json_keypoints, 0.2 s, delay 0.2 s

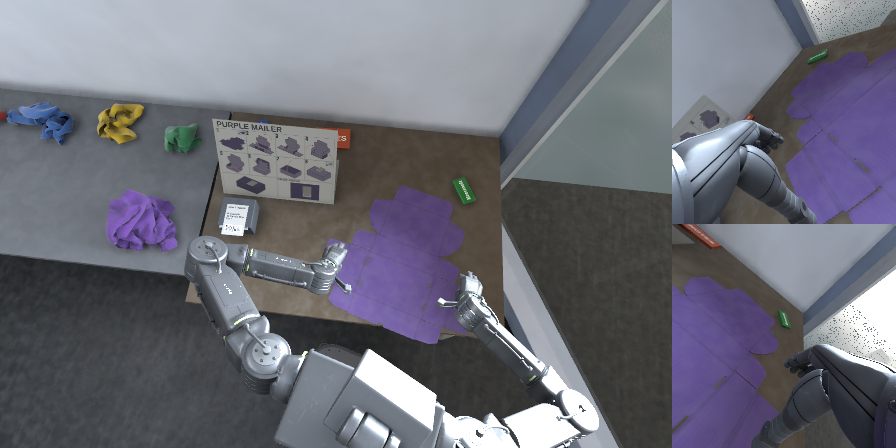R 465 -182 156, 0 0 -100, 100 0 0, 81, tips 13 -10 103, 18 89 104, 3 90 105, -11 90 102, -24 88 86. L 405 192 161, 0 0 -100, -100 0 0, 81, tips 13 10 103, 18 -89 104, 3 -90 105, -11 -90 102, -24 -88 86. Base. Camera 106 72 1374, 32 14 -94, 37 -93 -1
{"right": {"points": [465.1, -181.5, 276.3, 415.0, -182.1, 156.2, 515.6, -182.1, 156.3], "thumb": [12.5, -10.4, 103.3], "index": [17.7, 89.0, 104.3], "middle": [3.3, 89.6, 105.3], "ring": [-10.5, 89.9, 102.2], "little": [-23.7, 87.8, 85.8]}, "left": {"points": [405.1, 192.9, 281.3, 354.9, 192.4, 161.3, 455.5, 192.4, 161.3], "thumb": [12.7, 10.4, 103.3], "index": [17.7, -89.1, 104.2], "middle": [3.4, -89.6, 105.2], "ring": [-10.5, -90.1, 102.1], "little": [-23.6, -87.9, 85.7]}, "base": [0.0, 0.0, 0.000]}

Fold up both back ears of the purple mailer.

{"right": {"points": [469.1, -186.6, 273.4, 418.4, -186.7, 153.6, 519.0, -186.7, 153.3]}, "left": {"points": [409.2, 187.6, 280.9, 358.6, 187.6, 161.1, 459.2, 187.6, 160.8]}, "base": [0.3, -0.3, -0.001]}
